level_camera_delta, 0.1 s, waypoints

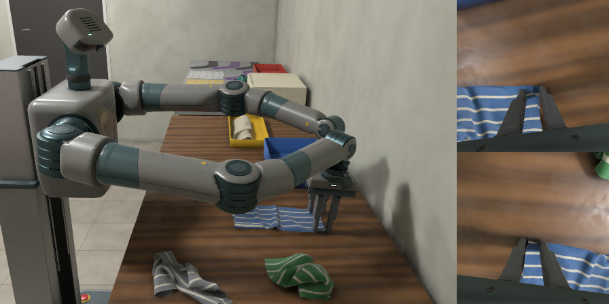R 286 658 1075, -6 100 6, -100 -6 1, 28. L 291 658 1184, -6 100 -6, 100 6 -1, 27. Base. Camera 676, 1 37 93, 100 -2 0

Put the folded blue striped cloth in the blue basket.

R500501500500500500500 L500501501499500500500 B500500499
